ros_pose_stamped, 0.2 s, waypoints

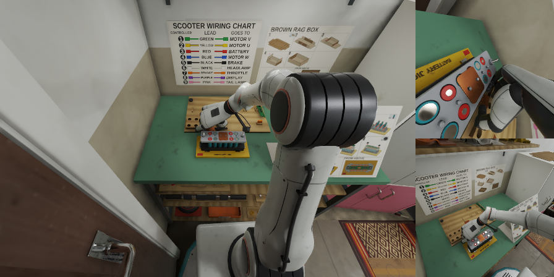R 615 103 23, 40 -1 -92, -9 99 -5, 25, tips 24 34 155, 24 99 156, 9 62 106, -14 57 94, -30 55 85. Base. Camera 20 152 635, 66 -4 -75, -5 -100 0
pose: {position: {x: 0.6150, y: 0.1025, z: 0.0233}, orientation: {x: -0.048, y: 0.978, z: -0.015, w: 0.202}}
gripper: {position: 0.0252}
thumb: {thumb_x: 0.0238, thumb_y: 0.0339, thumb_z: 0.1549}
index: {index_x: 0.0236, index_y: 0.0992, index_z: 0.1562}
middle: {middle_x: 0.0091, middle_y: 0.0617, middle_z: 0.1057}
ring: {ring_x: -0.0138, ring_y: 0.0568, ring_z: 0.0935}
little: {little_x: -0.0302, little_y: 0.0555, little_z: 0.0848}
base: {forward: 0.0000, left: 0.0000, turn_left: 0.000}

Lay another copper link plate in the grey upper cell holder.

pose: {position: {x: 0.6197, y: 0.1036, z: 0.0116}, orientation: {x: -0.048, y: 0.978, z: -0.015, w: 0.203}}
gripper: {position: 0.0255}
thumb: {thumb_x: 0.0232, thumb_y: 0.0340, thumb_z: 0.1549}
index: {index_x: 0.0231, index_y: 0.0994, index_z: 0.1558}
middle: {middle_x: 0.0083, middle_y: 0.0623, middle_z: 0.1058}
ring: {ring_x: -0.0137, ring_y: 0.0574, ring_z: 0.0940}
little: {little_x: -0.0297, little_y: 0.0556, little_z: 0.0851}
base: {forward: -0.0001, left: 0.0001, turn_left: 0.000}
